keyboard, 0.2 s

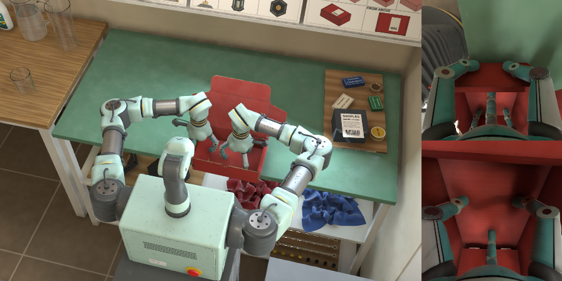R 83 1537 1116, -1 100 0, -68 -1 -74, 87, tips 0 -54 146, 42 24 145, -45 26 145. L -62 1516 1157, 0 100 0, -25 0 97, 54, tips 0 31 145, 29 -17 145, -35 -20 146. Base. Camera 1553, -1 79 62, 100 1 0

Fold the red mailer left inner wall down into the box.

R> z11 L> a1 x19 thumb 0 -2 1 index -1 1 0 middle 1 0 0
